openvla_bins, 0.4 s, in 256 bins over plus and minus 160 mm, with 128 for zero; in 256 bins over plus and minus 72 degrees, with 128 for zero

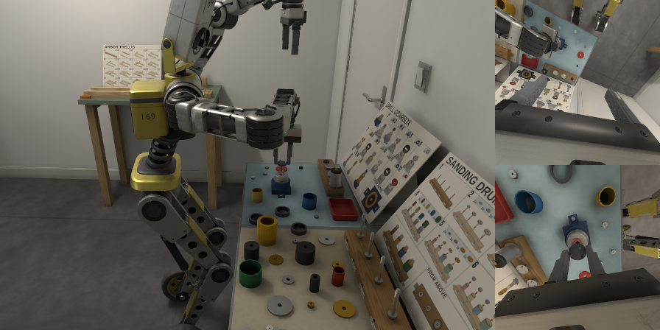R 116 -15 1200, -1 90 43, -100 -3 4, 31. L 139 -382 1180, 0 90 43, -15 -42 89, 110. Base. Camera 613, 0 -90 -43

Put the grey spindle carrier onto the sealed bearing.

128 139 133 128 128 128 0 128 128 128 128 128 128 255 128 128 128
